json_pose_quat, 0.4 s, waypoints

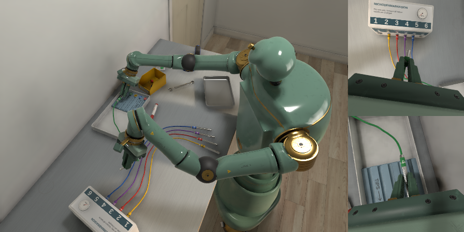R 700 -409 72, 44 33 -83, 80 -57 20, 11. L 677 126 221, 34 24 -91, 58 -82 0, 10. Base. Camera 566 611 1054, -9 -64 -77, -99 16 -1
{"right": {"position": [0.700, -0.409, 0.072], "rotation": [0.040, -0.838, -0.464, -0.285], "gripper": 0.011}, "left": {"position": [0.677, 0.126, 0.221], "rotation": [0.066, -0.931, -0.297, -0.204], "gripper": 0.010}, "base": [0.000, 0.000, 0.000]}

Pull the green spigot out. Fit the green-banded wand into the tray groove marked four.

{"right": {"position": [0.696, -0.406, 0.040], "rotation": [0.041, -0.831, -0.474, -0.289], "gripper": 0.000}, "left": {"gripper": 0.000}}
